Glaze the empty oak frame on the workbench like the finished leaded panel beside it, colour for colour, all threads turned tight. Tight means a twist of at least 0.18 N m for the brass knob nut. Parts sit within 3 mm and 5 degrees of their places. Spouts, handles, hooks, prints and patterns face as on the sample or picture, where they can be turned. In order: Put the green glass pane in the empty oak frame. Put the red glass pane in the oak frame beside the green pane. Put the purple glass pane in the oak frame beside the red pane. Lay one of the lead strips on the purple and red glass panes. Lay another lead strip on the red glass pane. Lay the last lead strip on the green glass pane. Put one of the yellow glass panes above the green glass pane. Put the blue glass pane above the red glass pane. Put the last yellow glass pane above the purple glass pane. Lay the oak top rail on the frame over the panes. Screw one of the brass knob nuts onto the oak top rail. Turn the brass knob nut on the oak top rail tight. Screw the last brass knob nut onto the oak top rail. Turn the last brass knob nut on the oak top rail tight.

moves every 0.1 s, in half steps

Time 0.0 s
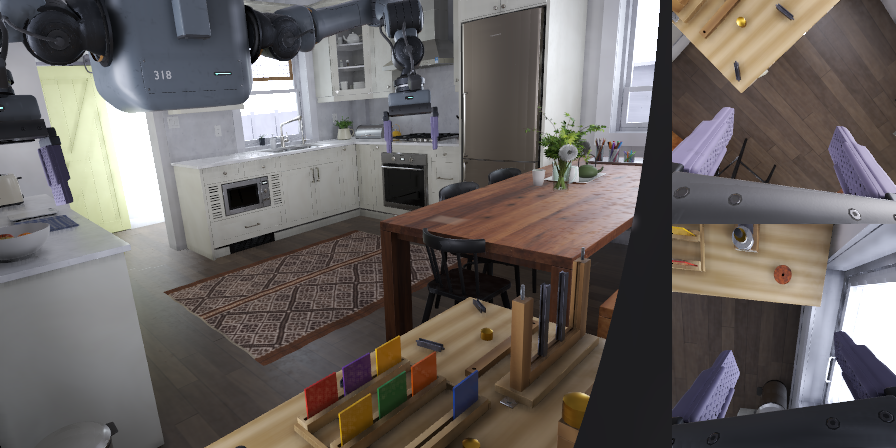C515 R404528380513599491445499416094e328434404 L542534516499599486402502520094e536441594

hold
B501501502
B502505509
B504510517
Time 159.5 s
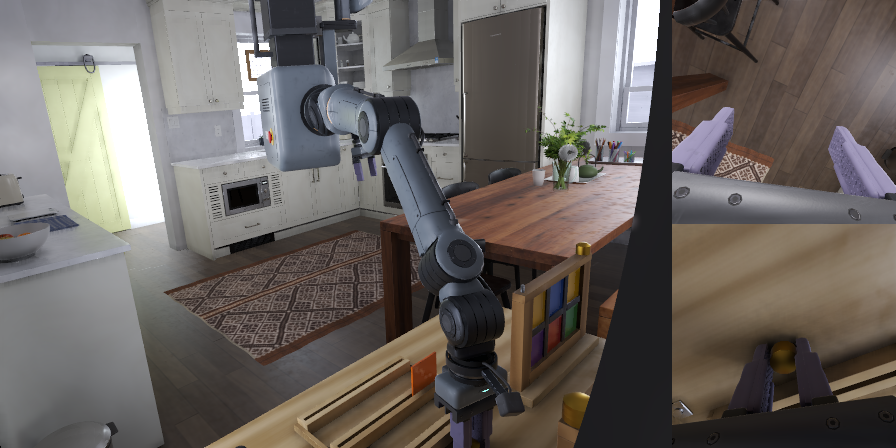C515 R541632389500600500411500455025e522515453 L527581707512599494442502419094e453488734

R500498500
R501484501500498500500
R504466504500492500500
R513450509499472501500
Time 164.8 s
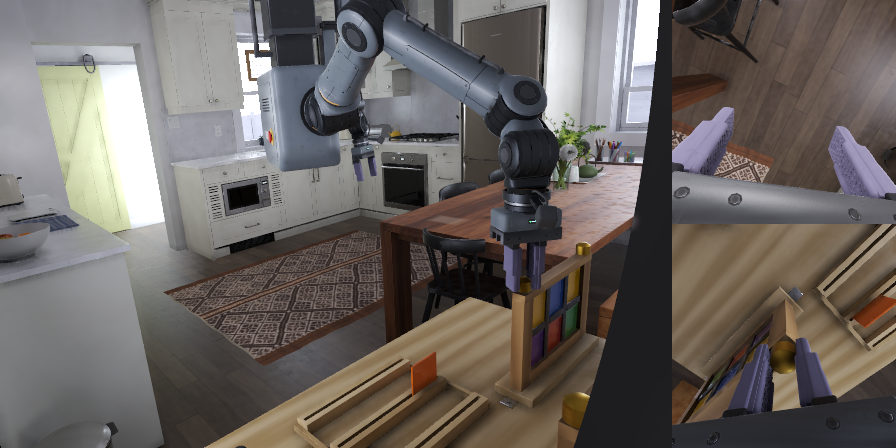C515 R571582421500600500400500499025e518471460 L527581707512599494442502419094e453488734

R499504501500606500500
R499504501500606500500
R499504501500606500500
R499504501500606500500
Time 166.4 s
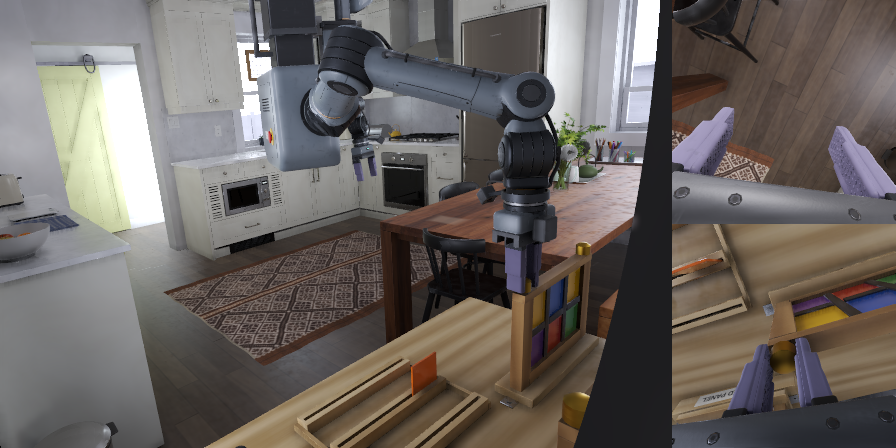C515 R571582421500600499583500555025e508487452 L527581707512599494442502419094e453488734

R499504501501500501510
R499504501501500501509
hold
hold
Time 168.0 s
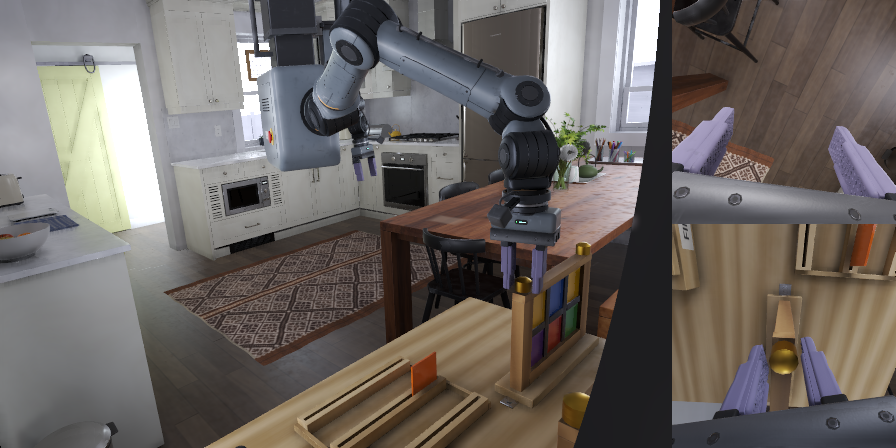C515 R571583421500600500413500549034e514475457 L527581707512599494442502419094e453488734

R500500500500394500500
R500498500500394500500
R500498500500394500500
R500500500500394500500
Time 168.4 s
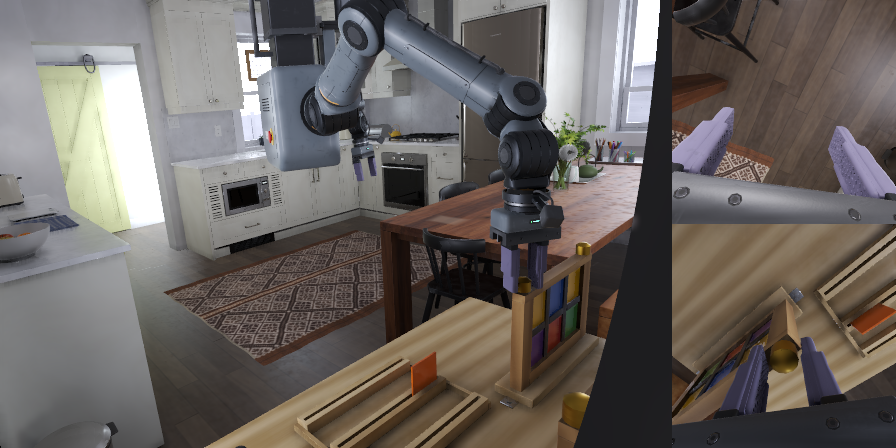C515 R571582421500600500404500471034e518470460 L527581707512599494442502419094e453488734

R500500500500394500500
R500500500500394500500
R500500500500394500500
R500500500500394500500e531480525
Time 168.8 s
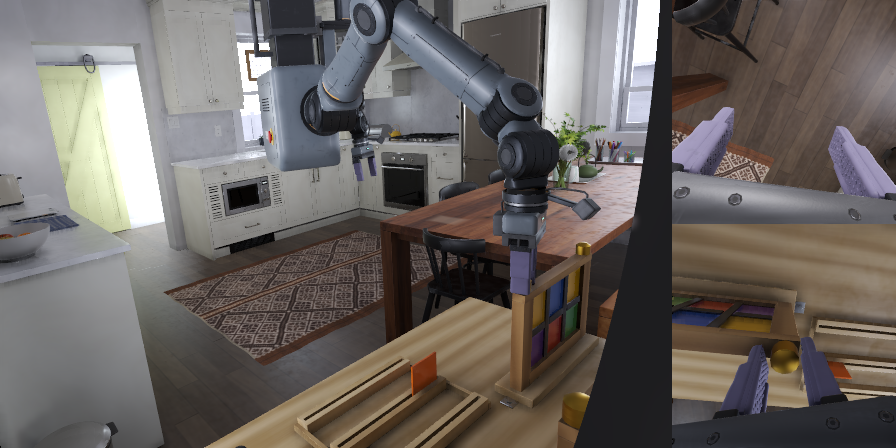C515 R571582421500600499455500411034e524466464 L527581707512599494442502419094e453488734

R500498500500394500500
R500498500500396500500
R500500500500396500500
R500500500501394501500
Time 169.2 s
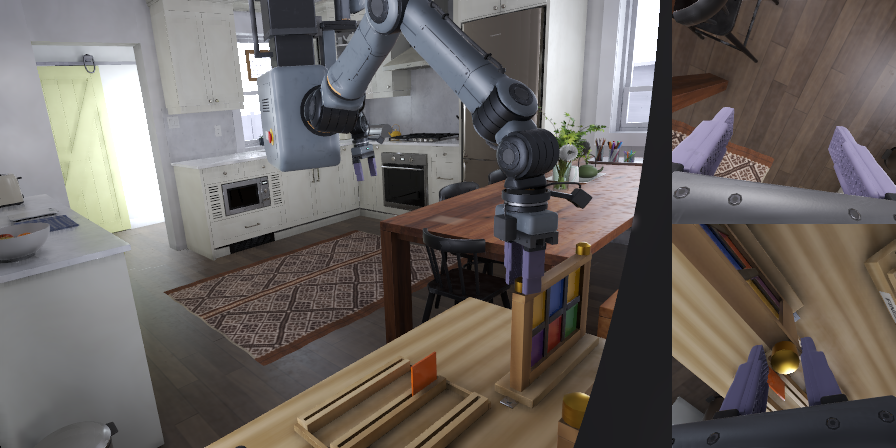C515 R571582421500600500533500406034e531462470 L527581707512599494442502419094e453488734

R500500500501394501500
R501498499500394500500
R500500500500402500500
R500500500500440500500
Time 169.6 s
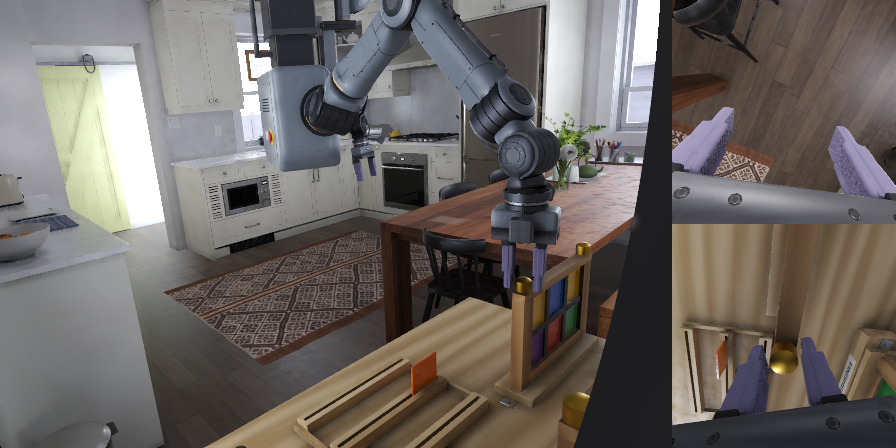C515 R571582421500600500588500453034e538462475 L527581707512599494442502419094e453488734

R499500499500480500500
R499500499
hold
R500500500501500499478
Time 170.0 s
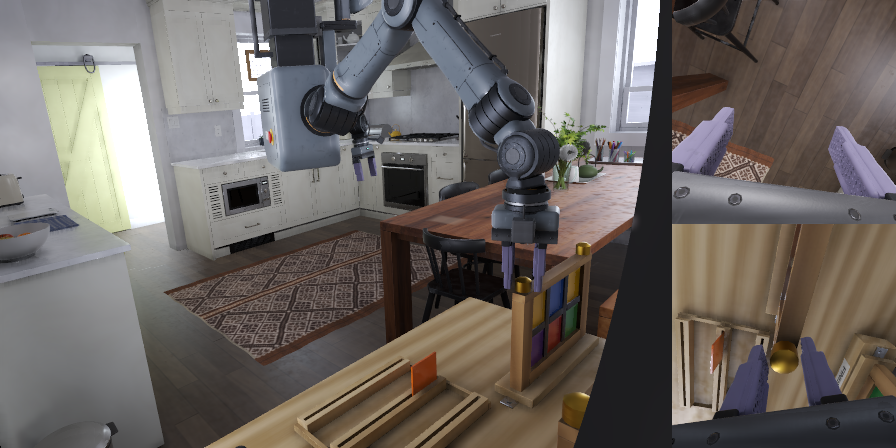C515 R571582421500600500590500456034e539462475 L527581707512599494442502419094e452488734

R500500500
hold
hold
hold
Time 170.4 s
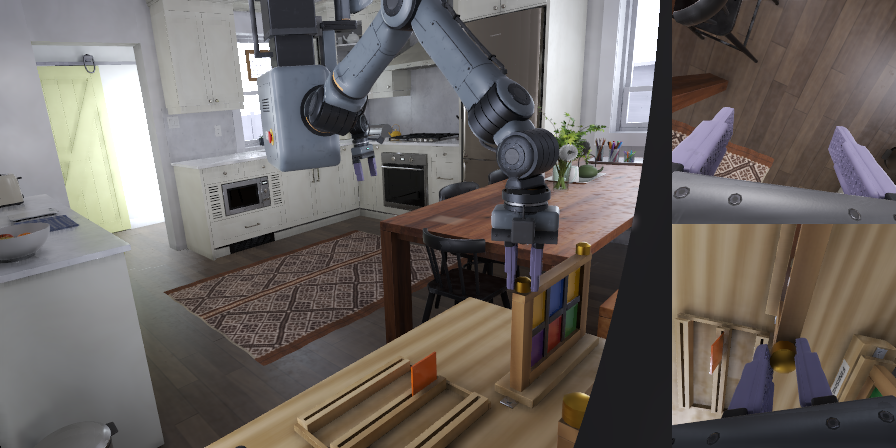C515 R571582421500600500590500456025e539462475 L527581707512599494442502419094e452488734

hold
R500500500500508500500
R500500500500546500500
R500500500500584500500
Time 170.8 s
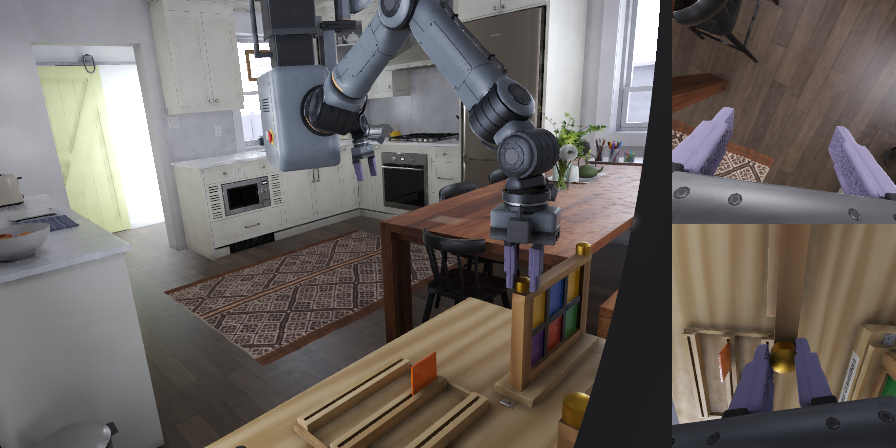C515 R571582421500600500577500436024e537462474 L527581707512599494442502419094e452488734

R500500500500602500500
R500500500500606500500
R500500500500606500500
R499500501500606500500
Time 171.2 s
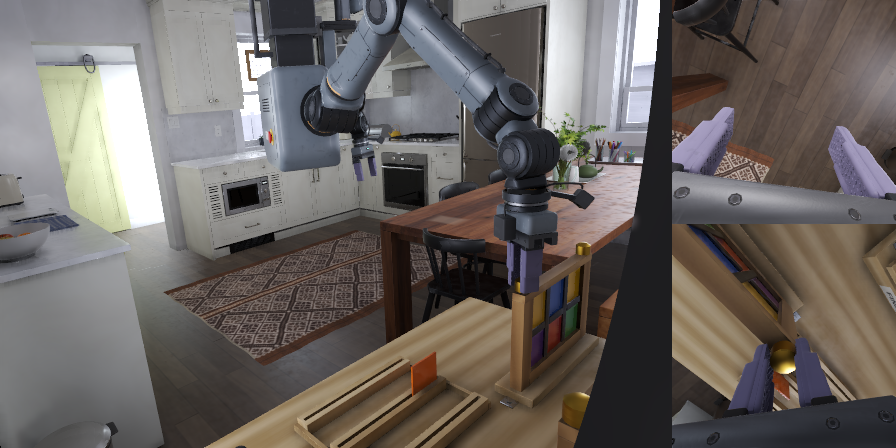C515 R571582421500600500508500400024e530463469 L527581707512599494442502419094e452488734

R499500501500606500500
R499500501500606500500
R499500501500606500500
R499500501500606500500
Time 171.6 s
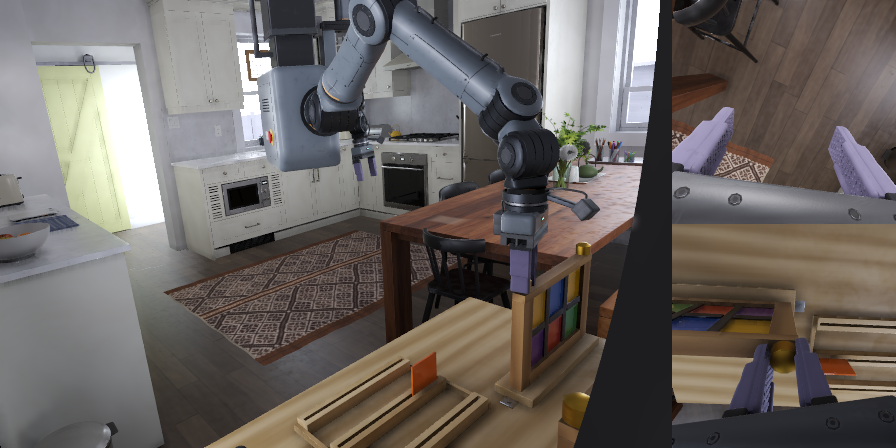C515 R571582421500600500433500425024e523466464 L527581707512599494442502419094e452488734

R499500501500606500500
R500500503500604500500
R500500503500604500500
R500500503500606500500
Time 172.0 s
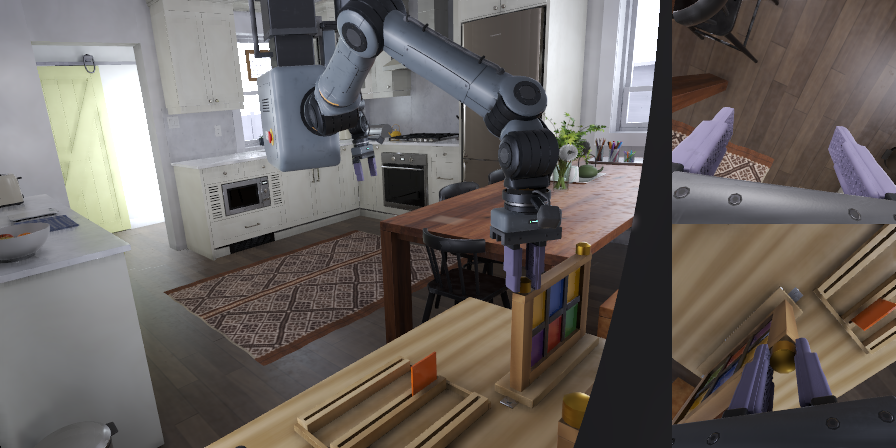C515 R571582421500600500400500496024e518471460 L527581707512599494442502419094e452488734

R500500503500606500500
R500500503500606500500
R500500503501606499500
R500500503501606499500
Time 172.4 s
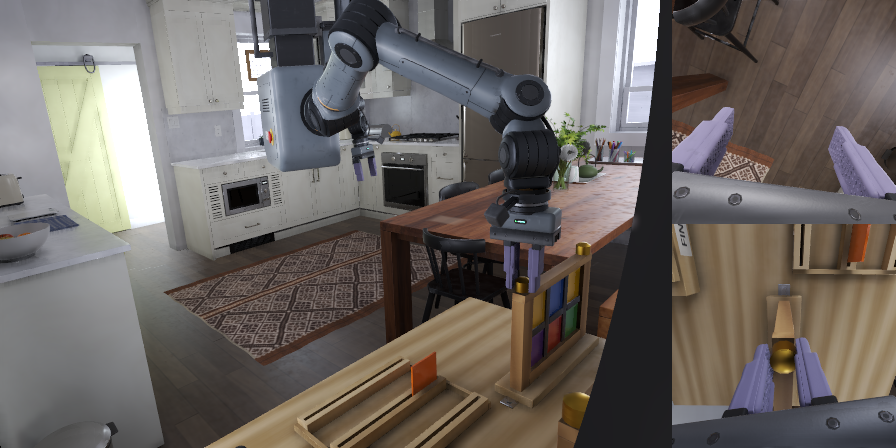C515 R571582421500600500428500569024e514476456 L527581707512599494442502419094e452488734

R501500501500606500500
R501500501500606500500
R501500501499606499500
R501500501499606499500
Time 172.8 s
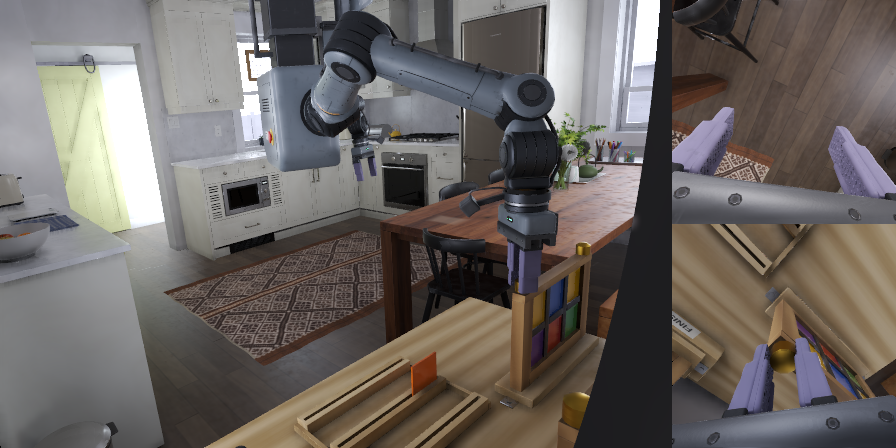C515 R571582421499600500501500600024e511482454 L527581707512599494442502419094e452488734

R501500501499604499500
R501500501499604499500
R501500501499606499500
R501500501499600499500
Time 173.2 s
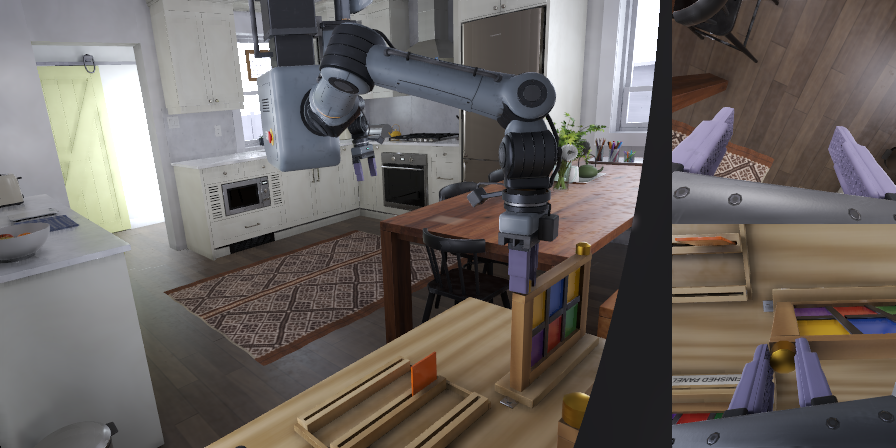C515 R571582421500600500572500570025e509486452 L527581707512599494442502419094e452488734

R501500501500562500500
hold
R501500501500502500500
hold
R500500500500498500510
hold
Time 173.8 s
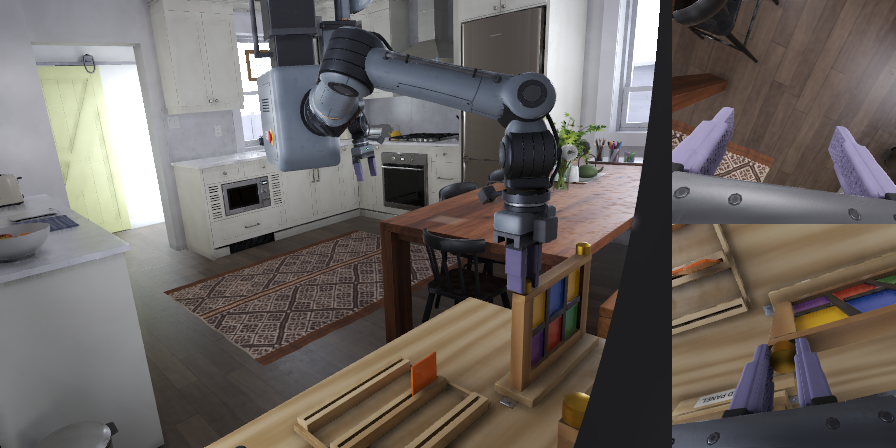C515 R571582421500600500583500556024e508488452 L527581707512599494442502419094e452488734

hold
R501500501500500500500
hold
hold
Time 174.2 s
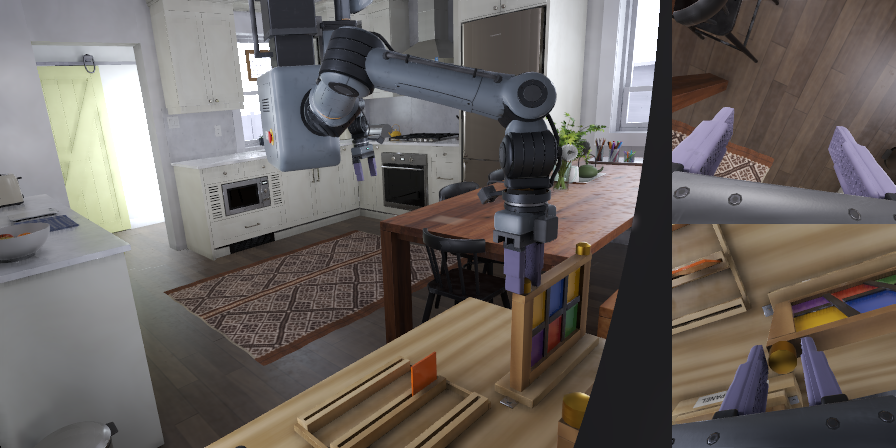C515 R571582421500600500583500556034e508488452 L527581707512599494442502419094e452488734

R499500499500492500500
R499500499500454500500
R500500500500416500500
R500500500500398500500
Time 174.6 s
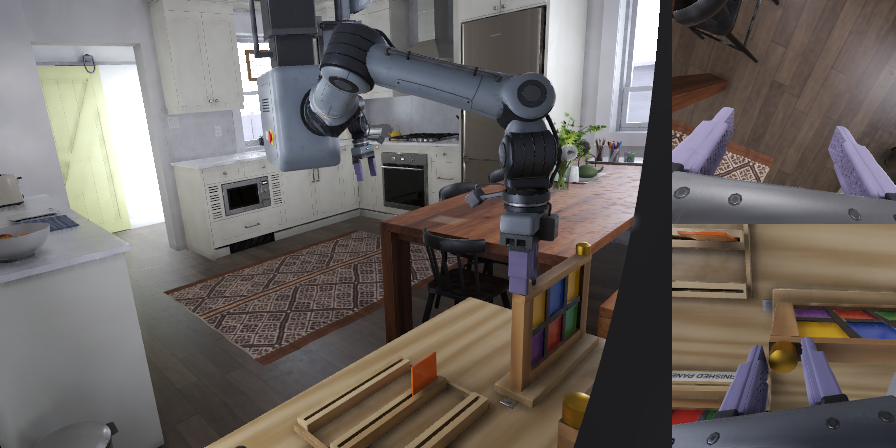C515 R571582421500600500552500585034e509486452 L527581707512599494442502419094e452488734

R500500500500394500500
R500500500500394500500
R500500500500394500500
R500500500500394500500
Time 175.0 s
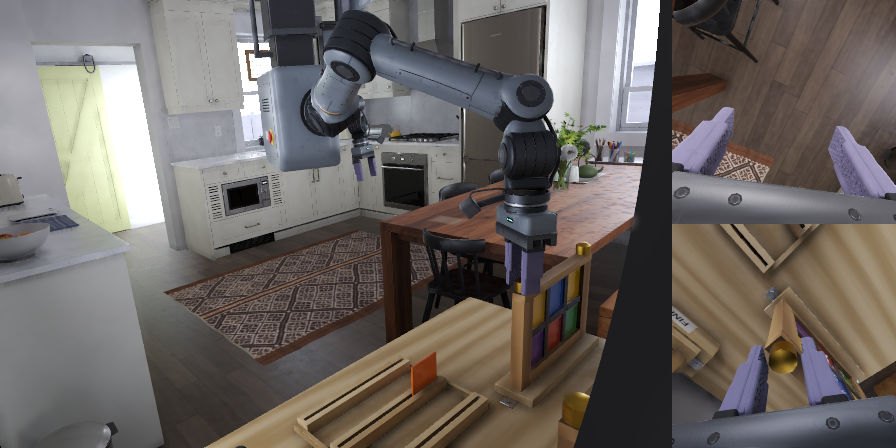C515 R571582421500600500474500597034e511481454 L527581707512599494442502419094e453488734

R500498500500394500500e515470513
R500500500500394500500
R500500500500394500500
R500500500500394500500
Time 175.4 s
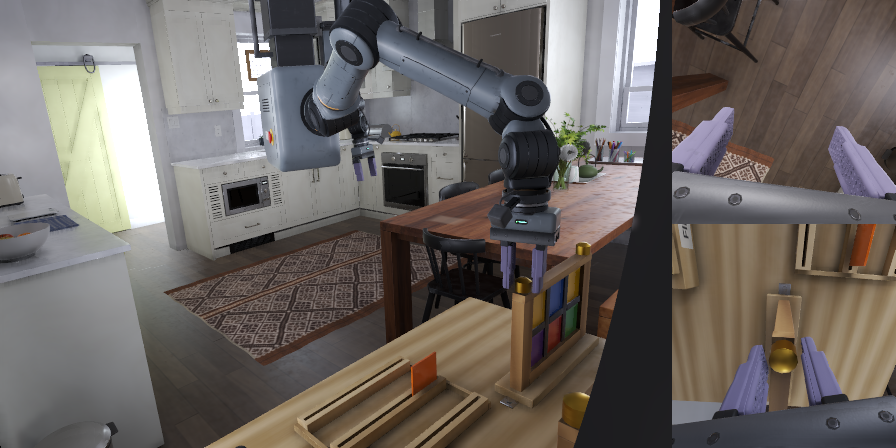C515 R571582421500600500413500548034e514475457 L527581707512599494442502419094e453488734

R500500500500394500500
R500500500500396500500
R500500500500396500500
R500498500500394500500
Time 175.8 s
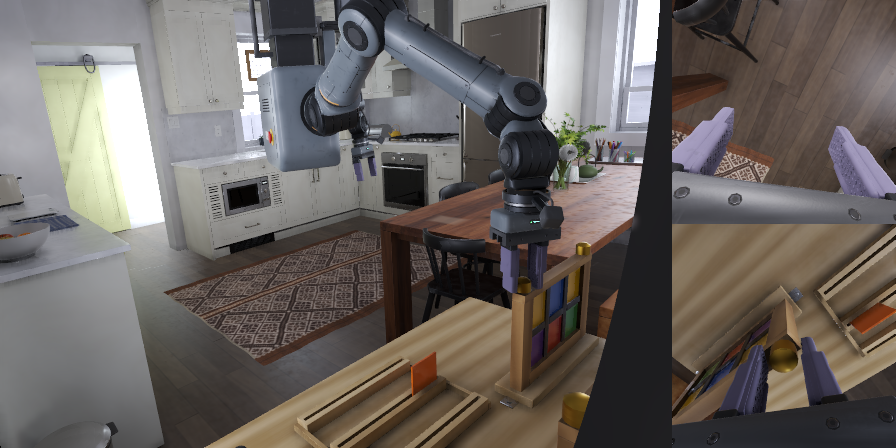C515 R571582421500600500404499471034e518470460 L527581707512599494442502419094e453488734

R500500500500394500500
R500500500500394500500
R500500500501394499500
R501498499500394500500
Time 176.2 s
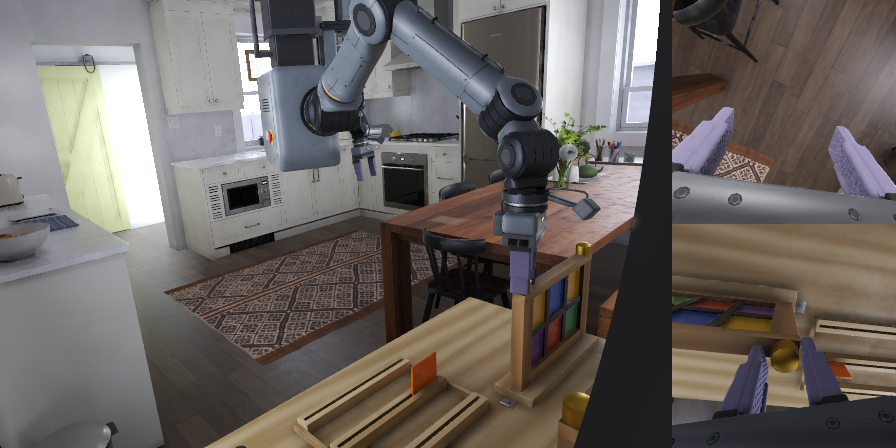C515 R571582421500600500455500411034e524466464 L527581707512599494442502419094e453488734

R500500500500396500500
R500500500500396500500
R499500499500394500500
R500500500500394500500
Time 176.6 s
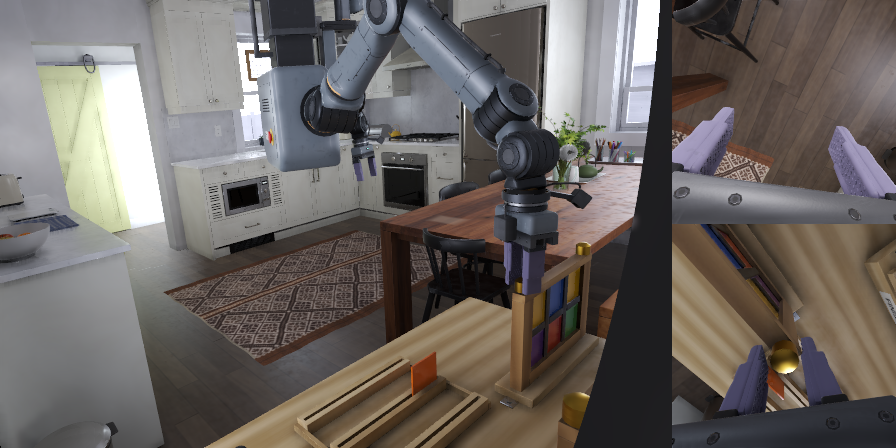C515 R571582421500600499533500406034e530463469 L527581707512599494442502419094e453488734

R500500500500396500500
R500500500500394500500
R500500500501402501500
R500500500500440500500
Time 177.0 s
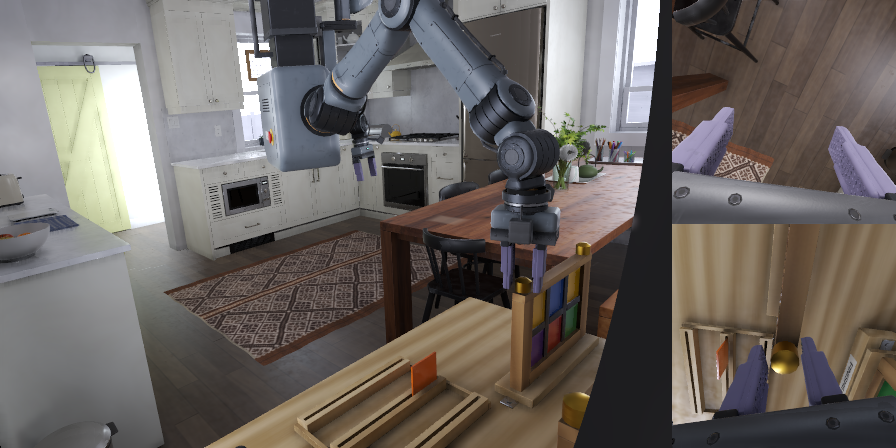C515 R571582421500600500588500453034e537462474 L527581708512599494442502419094e453488734

R500500500500480500500
R500500500
hold
R500500500500500500477
hold
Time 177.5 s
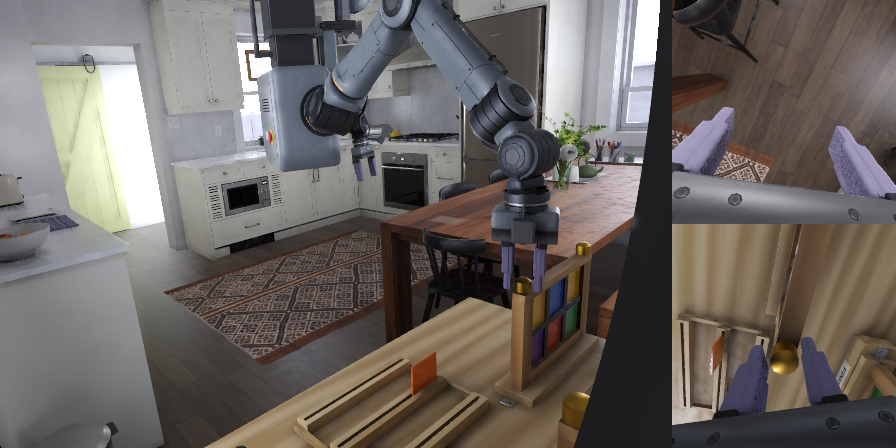C515 R571582421500600500590500456034e538462475 L527581707512599494442502419094e452488734

hold
hold
hold
hold
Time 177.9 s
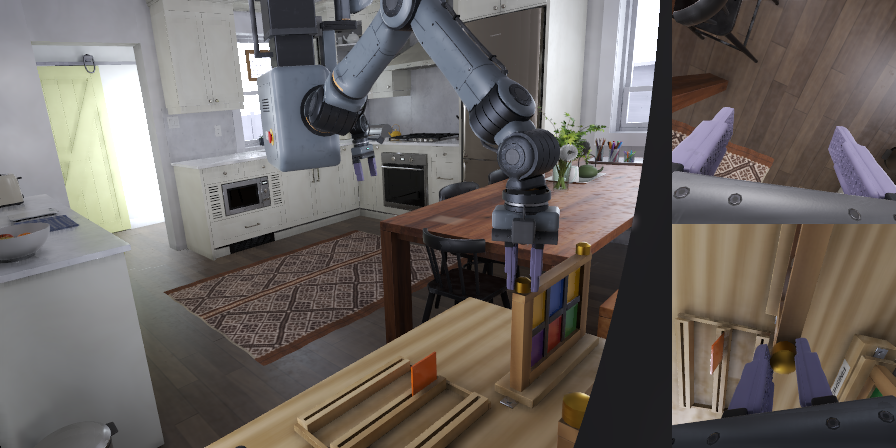C515 R571582421500600500590500456025e538462475 L527581707512599494442502419094e452488734

R500500500500508500500
R500500500500546500500
R500500500500584500500
R499500499500602500500
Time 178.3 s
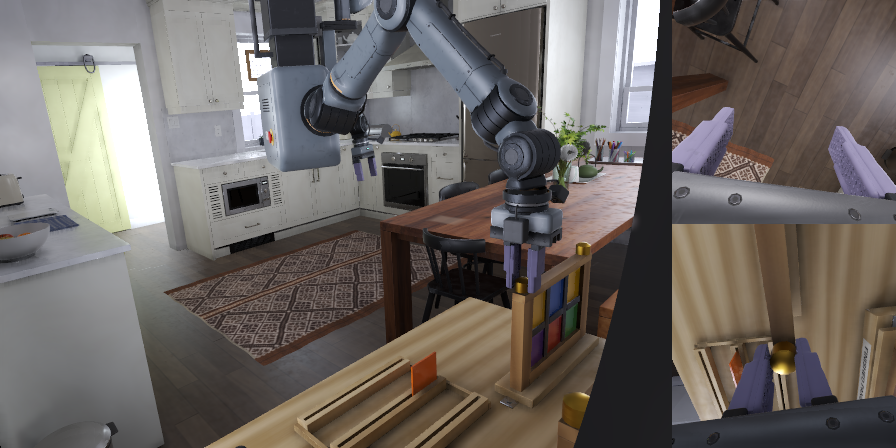C515 R571582421500600500563500422025e535462472 L527581707512599494442502419094e452488734

R499500499500606500500
R497500500499606499500
R499500501499604499500
R499500501500606500500
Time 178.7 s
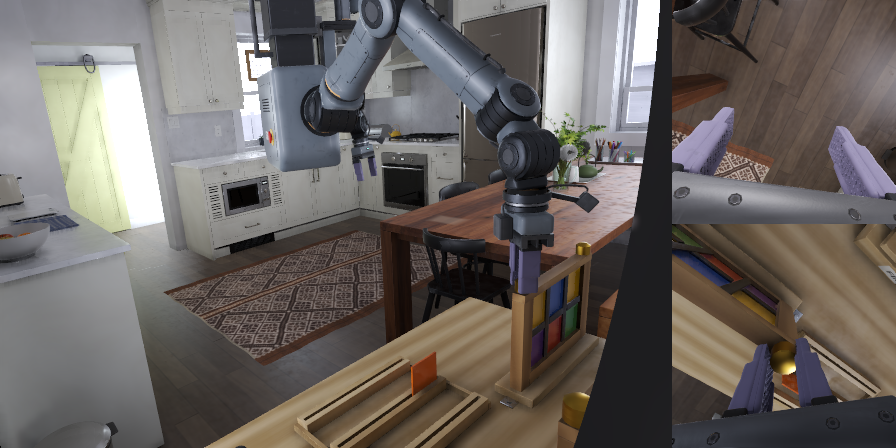C515 R571582421500600500488500401025e528464467 L527581707512599494442502419094e452488734

R499500501500606500500
R499500501500606500500
R497500503500606500500e476512484
R497500503500606500500
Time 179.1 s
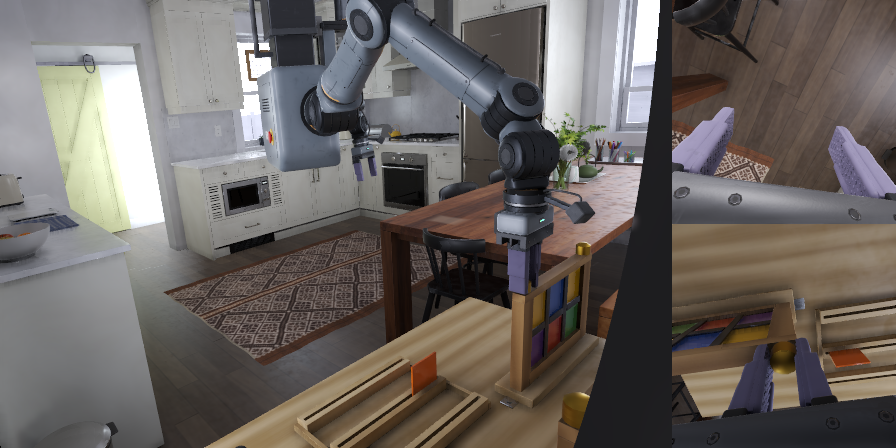C515 R571582421500600499420500440025e522467463 L527581707512599494442502419094e452488734

R497500503500604500500
R499500504501604499500
R499500504501606499500
R499500504501606499500
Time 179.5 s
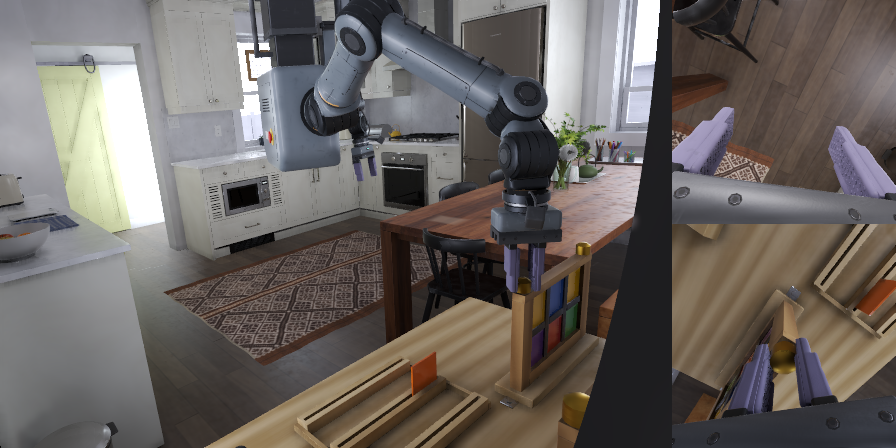C515 R571582421500600499401500516025e517472459 L527581707512599494442502419094e453488734

R500500503501606499500
R500500503501606499500
R502500504501604499500
R502500504501606499500
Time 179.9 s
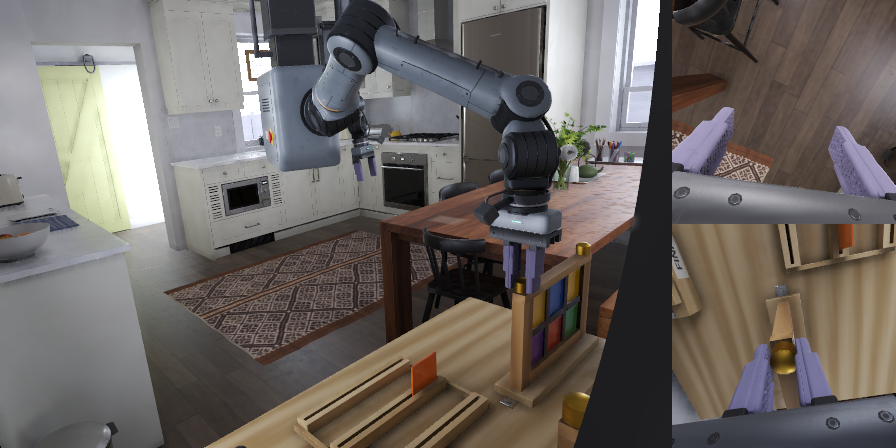C515 R571583421499600499443500582025e513478456 L527581707512599494442502419094e452488734

R502500504501606499500
R503500503501606499500
R501500501501606499500
R501500501499604499500
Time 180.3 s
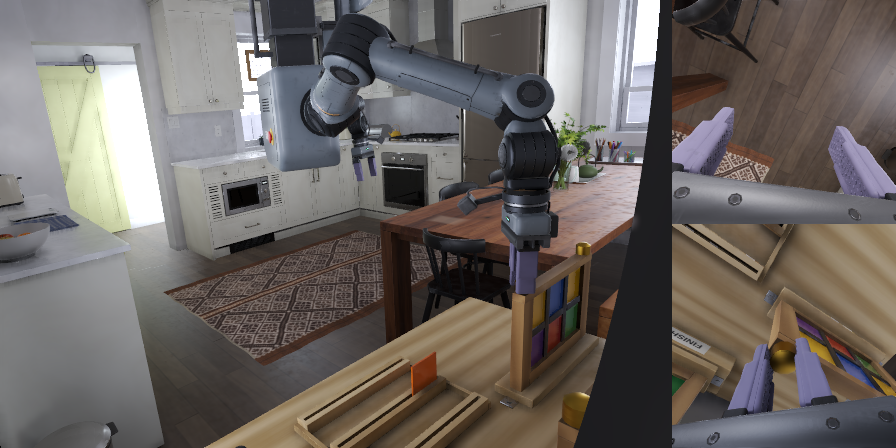C515 R571583421500600500520500598025e510483453 L527581707512599494442502419094e452488734

R501500501499606499500
R501500501500606500500
R501500501500598500500
R503500500500560500500
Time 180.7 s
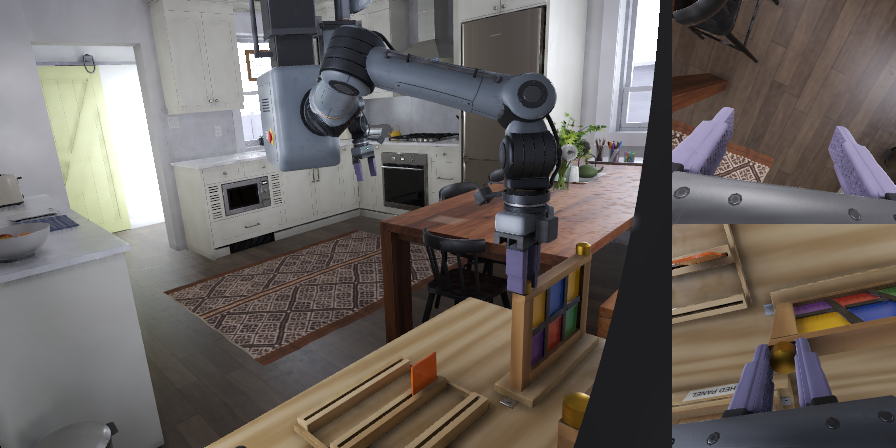C515 R571583421499600500581500559025e509487452 L527581707512599494442502419094e453488734

R503500500500522500500
hold
hold
R500500500499498499510
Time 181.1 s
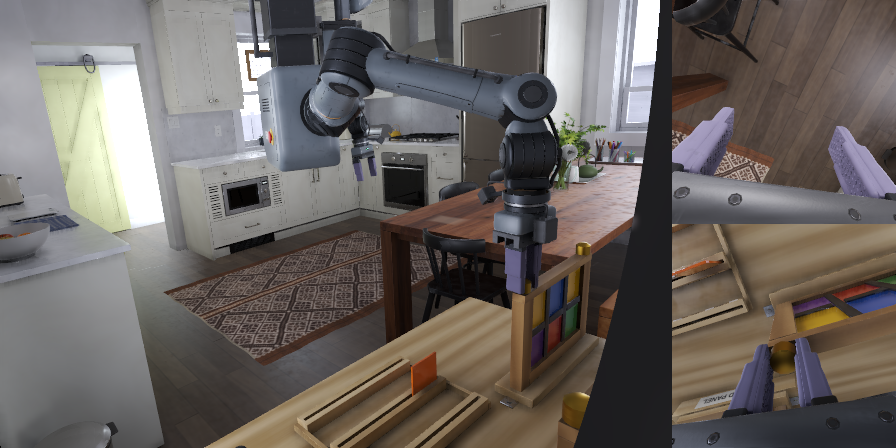C515 R571583421500600500583500555025e509488452 L527581707512599494442502419094e453488734

R500500500499498499509
hold
hold
hold
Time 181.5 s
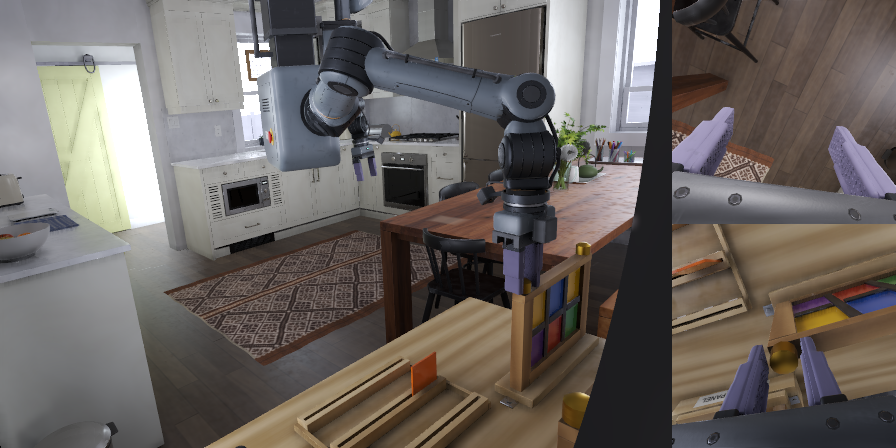C515 R571583421500600499583500556034e508487452 L527581707512599494442502419094e453488734

hold
R501500499500492500500
R501500499500456500500
R500500500500416500500
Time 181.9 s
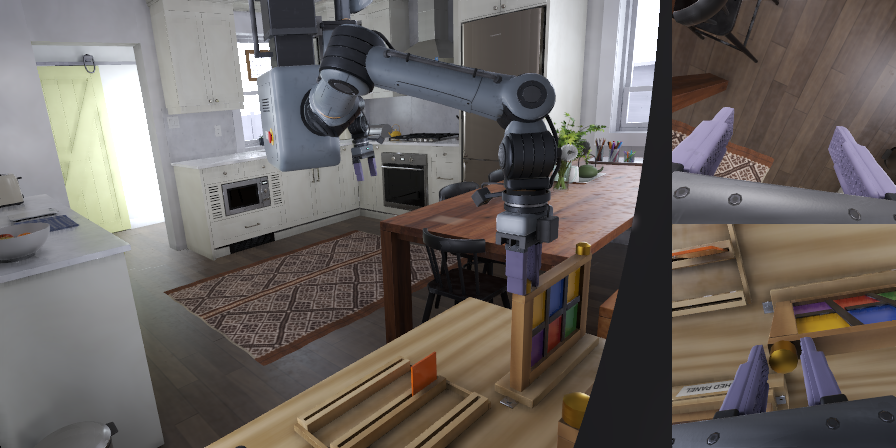C515 R571583421500600499568500573034e508487452 L527581707512599494442502419094e453488734

R499500501501398501500
R500500500500394500500
R500500500500394500500
R500500500500394500500
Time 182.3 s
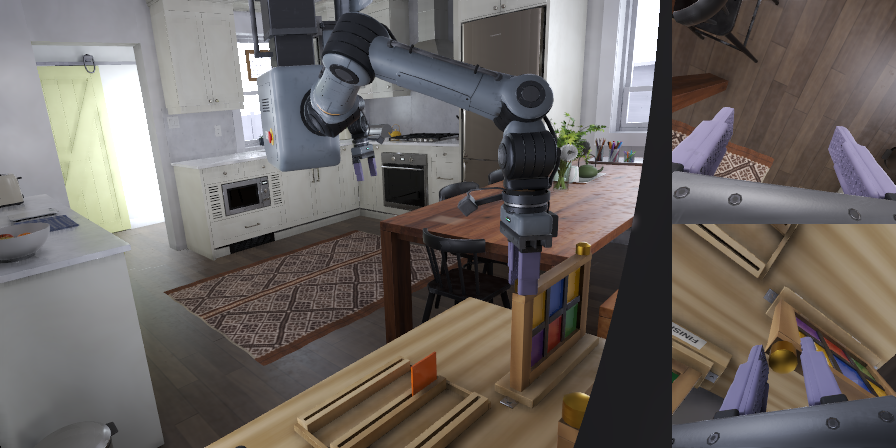C515 R571583421500600500495500600034e510482454 L527581707512599494442502419094e453488734

R500500500500394500500
R500498500500394500500
R500500500500394500500
R500500500500394500500
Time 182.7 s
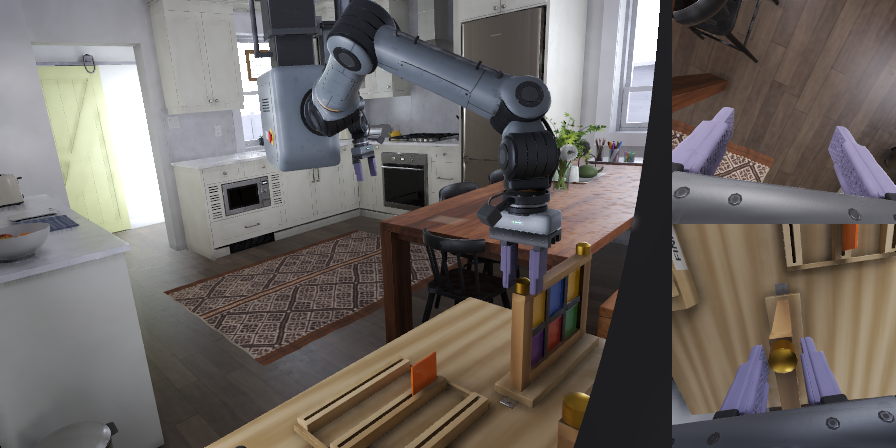C515 R571583421500600500424500565034e513478456 L527581707512599494442502419094e453488734

R500498500500394500500
R500500500500394500500
R500500500500396500500
R499500501500396500500
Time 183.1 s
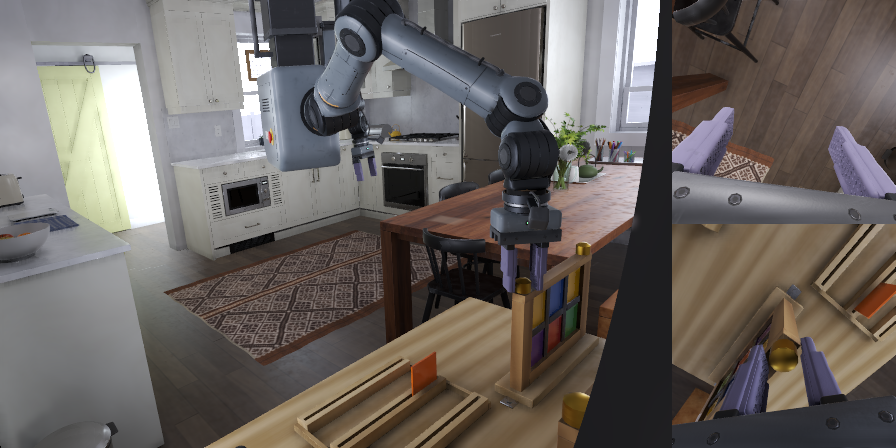C515 R571583422500600500400500490034e517472459 L527581707512599494442502419094e453488734

R500500500500394500500
R500500500500394500500
R500500500500394500500e528474523
R499498499500394500500
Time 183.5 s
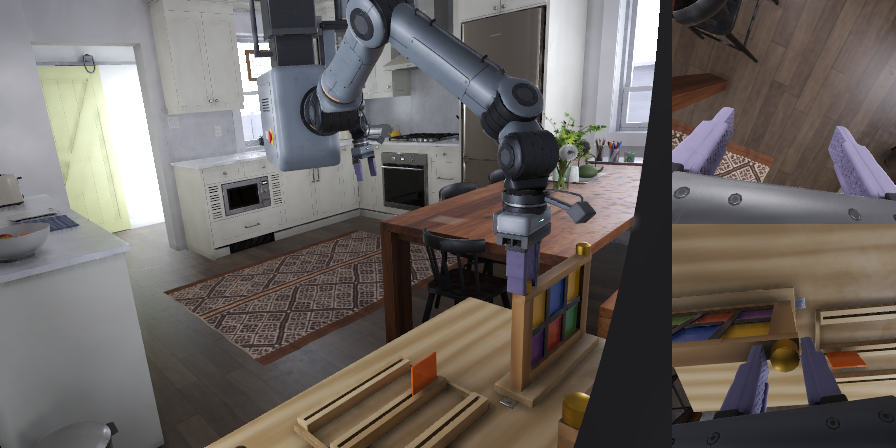C515 R571583422499600500438500421034e522467463 L527581707512599494442502419094e453488734

R500500500500396500500
R500500500500396500500
R500500500500394500500
R501500499500394500500
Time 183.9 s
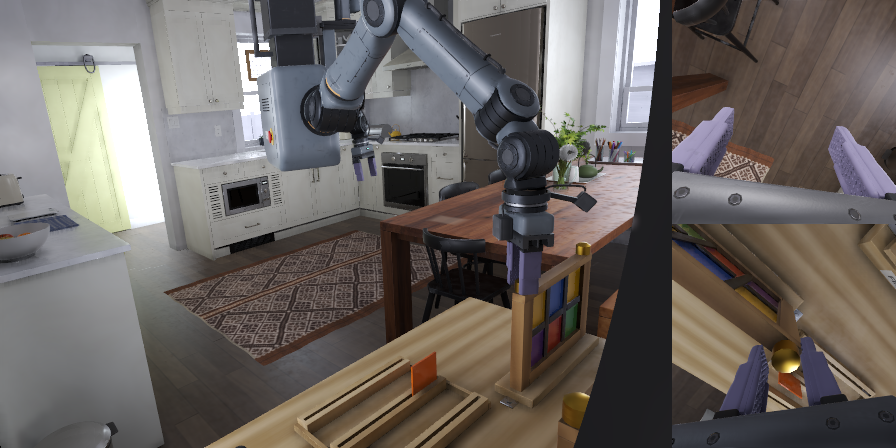C515 R571583422500600499514500401034e529463468 L527581707512599494442502419094e453488734

R500500500500394500500
R500500500501396499500
R500500500500396500500
R499500499500402500500
